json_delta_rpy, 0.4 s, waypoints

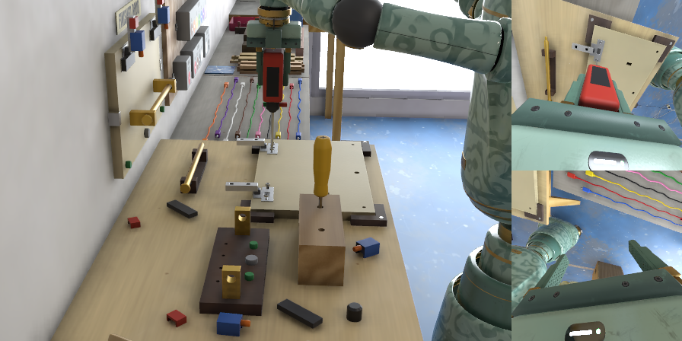R 437 -344 281, -1 1 -100, 57 -82 -1, 110. L 568 8 186, 1 -1 -100, -100 -9 -1, 42. Base. Camera 390 1494 593, 13 -92 -38, -99 -14 0

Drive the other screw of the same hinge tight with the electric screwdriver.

{"right": {"position": {"x": 1.1, "y": 0.0, "z": -0.5}, "rotation": {"roll": 0.0, "pitch": 0.1, "yaw": 0.0}}, "left": {"position": {"x": 0.6, "y": -0.2, "z": -9.5}, "rotation": {"roll": 0.1, "pitch": 0.4, "yaw": -0.1}, "grip": 0.29}, "base": {"forward": 0.1, "left": 0.0, "turn_left": 0.0}}
